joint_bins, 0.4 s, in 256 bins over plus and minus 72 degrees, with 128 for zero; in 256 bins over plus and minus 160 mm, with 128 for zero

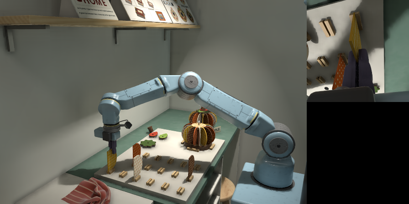R joints -8 57 39 60 -60 88 -72, 654 278 108, 0 -1 -100, 100 0 0, 2. Torso joints 453. Base. Camera 47 1084 581, 45 -86 -26, -89 -46 0

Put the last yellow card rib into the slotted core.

131 122 128 129 129 134 121 0 128 128 128 128
